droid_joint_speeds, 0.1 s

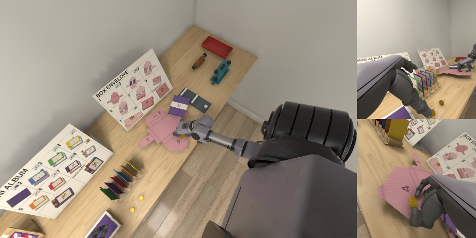R joints -23 12 93 32 -36 -32, 302 -302 831, 0 0 -100, 94 35 0, 15, tips 15 25 109, 22 65 110, 5 45 64, -12 42 57, -28 39 52. L joints -23 39 99 118 -50 -63, 322 254 994, 5 -69 -72, -78 43 -46, 96, tips 15 12 123, 26 -105 124, 5 -106 125, -16 -106 122, -40 -102 103. Torso joints 760. Base. Camera 188 -50 1768, 18 -33 -93, -87 -49 0

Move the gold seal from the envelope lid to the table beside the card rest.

[-0.21, 0.50, -0.06, 0.64, 0.26, -0.17, 1.00, 0.000, 0.000, 0.000, 0.000, 0.000, 0.000, 0.000, 0.000, 0.000, 0.000, 0.000, 0.000, 0.000, 0.000, 0.000, 0.00, 0.01, 0.00, 0.01, 0.00, 0.00, 0.00, 0.000, 0.000, 0.000, 0.000, 0.000, 0.000, 0.000, 0.000, 0.000, 0.000, 0.000, 0.000, 0.000, 0.000, 0.000, 0.000, 0.000, 0.000, 0.00]
